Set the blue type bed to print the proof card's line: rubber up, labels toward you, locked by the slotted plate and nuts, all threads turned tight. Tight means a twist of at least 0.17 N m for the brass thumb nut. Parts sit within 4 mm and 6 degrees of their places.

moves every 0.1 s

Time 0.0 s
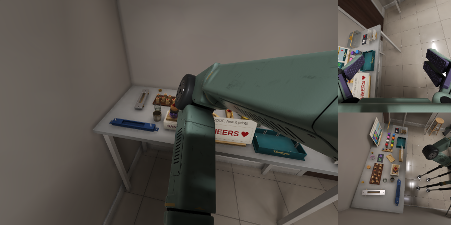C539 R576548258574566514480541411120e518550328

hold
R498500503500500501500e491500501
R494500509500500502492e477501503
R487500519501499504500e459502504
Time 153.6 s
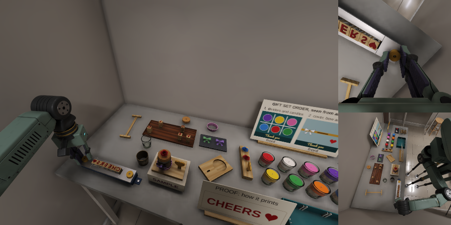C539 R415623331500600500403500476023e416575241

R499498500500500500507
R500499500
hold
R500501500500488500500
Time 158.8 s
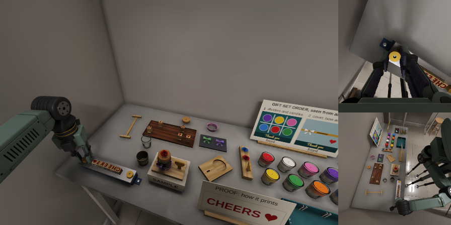C539 R415623331500600500599500516023e417567240

R500500500500558499500
R500499500500557500500
R500499500500558500500
R499499500500557500500
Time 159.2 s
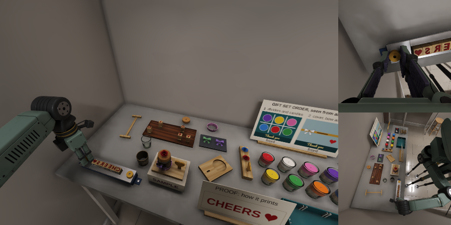C539 R415623331500600500585500448023e416570241

R499499500500558500500
R499499500500557500500
R499499500500557500500
R499499500500557500500
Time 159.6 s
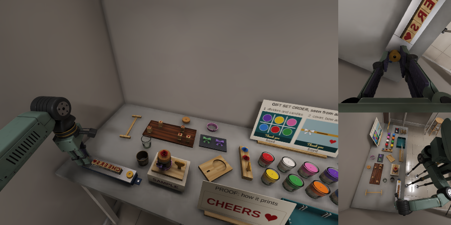C539 R415623331500600500520500402023e416572241

R499499500500558500500
R499499500500558500500
R499499500500556501500
R499499500500557501500
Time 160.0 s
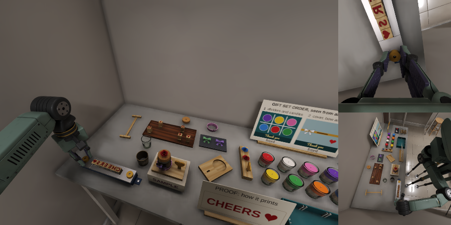C539 R415623331500600500434500425023e416574241

R499499500500557500500e499507501
R499499500500545500500
R499499500500524500500
hold
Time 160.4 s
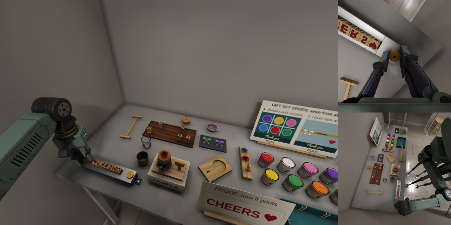C539 R415624331500600500403500476023e415577242

hold
hold
R499499500500499500510
R499499500500499500507
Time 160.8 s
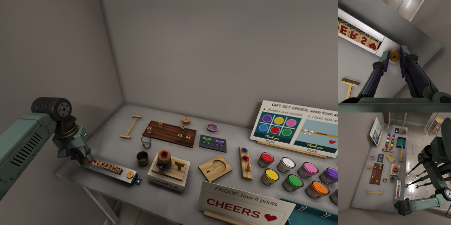C539 R415624331500600500403500477024e415577242

hold
hold
R501500500500488500500
R500500500500466500500
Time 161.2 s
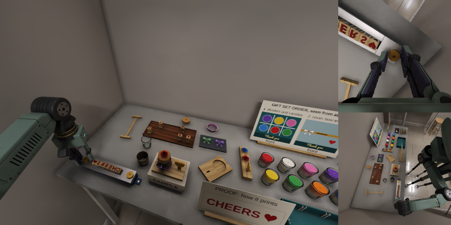C539 R415624331500600500404500471030e416577242

R500500500500449501500
R500500500500443501500
R500500500500443500500
R500500500500444500500
